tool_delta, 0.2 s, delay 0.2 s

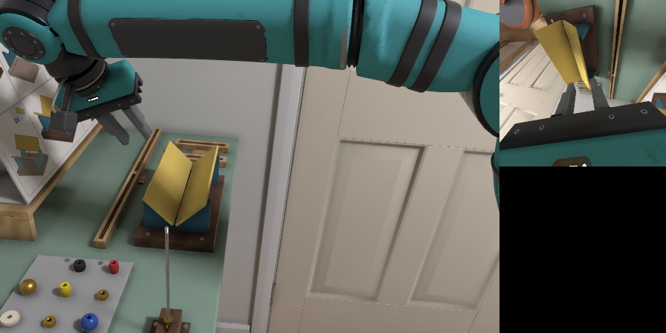R -163 306 629, 37 84 41, -92 39 3, 28. Camera 1283, 4 49 87, 100 -8 0

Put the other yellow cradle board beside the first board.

done
